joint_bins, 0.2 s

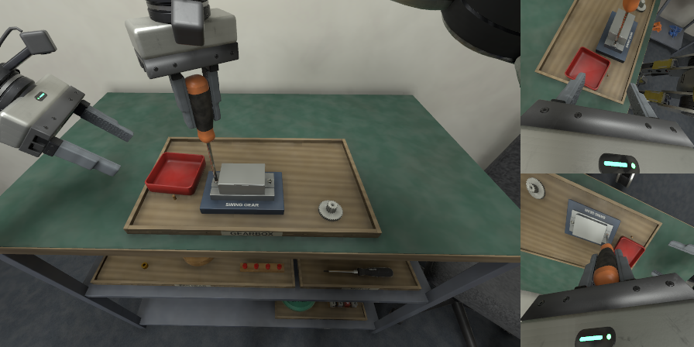R joints 111 -7 -88 68 -70 97 -139, 406 106 197, 0 0 -100, -59 81 0, 29. L joints 29 59 -3 114 -75 96 -39, 388 253 139, 13 -64 -75, -98 -21 0, 75. Torso joints 363. Base. Head 3 46. Camera 120 4 376, 69 4 -72, 6 -100 0

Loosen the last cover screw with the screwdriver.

127 128 129 128 127 129 119 44 128 128 128 128 128 128 128 175 128 128 128 128 128 128
